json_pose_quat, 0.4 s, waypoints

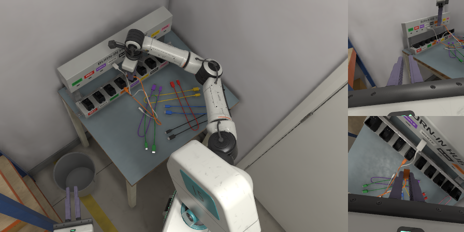R 489 -490 974, 5 1 -100, 3 -100 -1, 16. L 496 43 966, 51 -84 -17, -86 -51 -3, 16. Base. Camera 185 185 2254, 5 -40 -91, -93 -35 10
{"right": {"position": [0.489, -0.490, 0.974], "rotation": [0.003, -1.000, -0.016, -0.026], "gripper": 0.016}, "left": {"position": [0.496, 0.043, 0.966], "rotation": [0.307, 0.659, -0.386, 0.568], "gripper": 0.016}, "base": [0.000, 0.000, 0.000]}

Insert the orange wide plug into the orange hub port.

{"right": {"position": [0.475, -0.581, 0.971], "rotation": [-0.009, -0.976, 0.218, -0.026], "gripper": 0.000}}
